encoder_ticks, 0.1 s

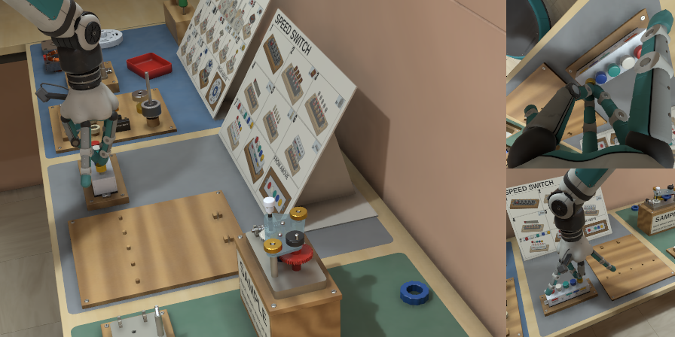R joints -41 45 91 0 44 46, 505 386 890, 0 0 -100, 100 -8 0, 0, tips 0 -3 145, 106 -34 135, 6 5 149, -6 4 150, -105 -34 136. Torso joints 720. Camera 335 -1027 1642, 28 82 -50, 93 -35 -6
1583,2561,3085,2047,2543,2568,0,0,-3,145,106,-34,135,6,5,149,-6,4,150,-105,-34,136,720

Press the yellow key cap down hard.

1583,2562,3086,2047,2541,2568,0,0,3,141,96,-31,142,-2,-2,143,2,-3,144,-96,-31,143,720
